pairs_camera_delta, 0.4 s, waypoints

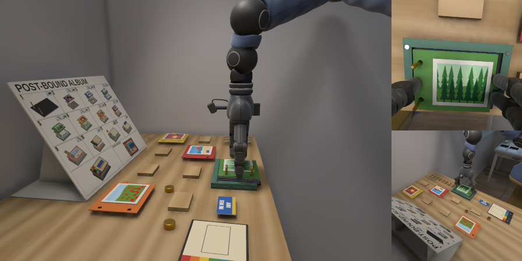R 117 78 729, 1 97 24, 14 -24 96, 109, tips 0 -67 177, 15 64 178, -15 64 178. Base. Camera 295, -1 -97 -23

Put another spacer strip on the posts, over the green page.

position x=+6 y=-26 z=+29 rotation rx=+0.0 ry=+3.3 rz=+0.8 grip=-20 thumb thumb_x=+0 thumb_y=+10 thumb_z=+0 index index_x=+0 index_y=-12 index_z=+0 middle middle_x=+0 middle_y=-11 middle_z=+0 | base forward=+0 left=+0 turn_left=+0.0
